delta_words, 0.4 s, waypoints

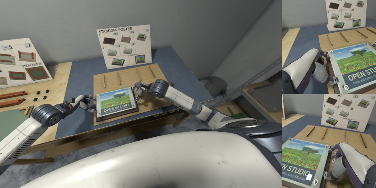R -43 520 344, -52 84 -14, -19 5 98, 41, tips 9 6 123, 19 90 125, 6 35 72, -9 35 64, -20 35 59. L -293 523 270, 52 84 13, 32 -5 -95, 43, tips 19 -3 125, 21 -87 126, 5 -36 72, -9 -34 63, -20 -35 59. Base. Head -15 56. Camera 584, 0 83 56, 100 0 0

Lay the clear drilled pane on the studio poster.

R left 3 down 5 near 2 tipaway 0 close 2t503501502i502497501m500501499r500500499l500500500 L right 3 down 4 away 1 tipaway 0 close 2t496496500i501495498m500500500r500501501l501500500 B500500500
